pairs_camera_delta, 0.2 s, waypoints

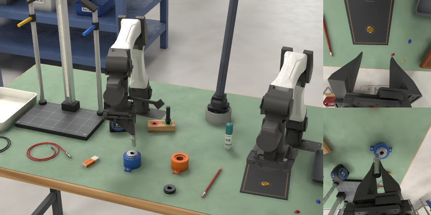R -94 77 1774, -2 88 48, -6 48 -88, 14. L 339 177 1614, 3 87 50, 90 19 -39, 75. Camera 1047, 0 -88 -48

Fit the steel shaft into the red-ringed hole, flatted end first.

R: position x=+10 y=-18 z=+28 rotation rx=+0.1 ry=-5.0 rz=-2.6 grip=-10
